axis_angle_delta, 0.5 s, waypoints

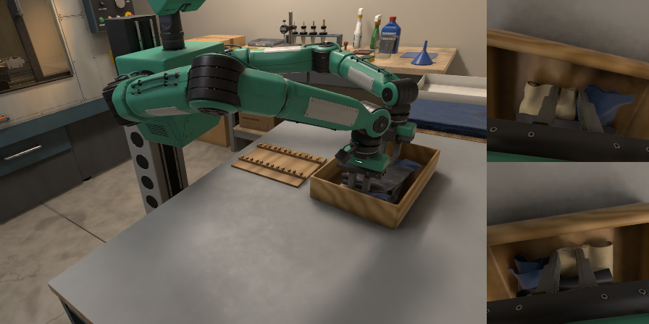R 690 -105 27, -1 -2 -100, -98 19 1, 22. L 737 118 30, 0 0 -100, 98 -19 0, 27. Base. Camera 784 -839 514, -45 76 -48, 88 48 -6

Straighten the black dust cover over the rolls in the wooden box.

right position: -0.1 0.0 -0.2; rotation: -0.10 -0.99 -0.05 0.1
left position: 0.0 0.0 -0.2; rotation: -0.82 -0.53 0.21 0.1
base: 0.0 0.0 0.0
